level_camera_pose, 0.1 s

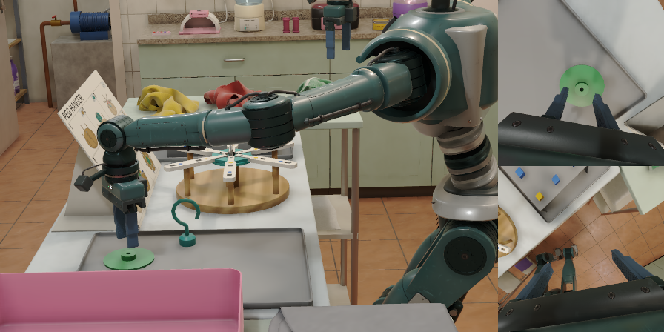R 225 422 2186, 0 100 0, 43 0 91, 110. L -256 642 1488, 1 100 -1, -49 1 87, 46. Base. Camera 697, -1 32 95, 100 3 0
R556606796500600500543500591110 L436661622501600499451501587046 B500500500

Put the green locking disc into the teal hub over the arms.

L436663622
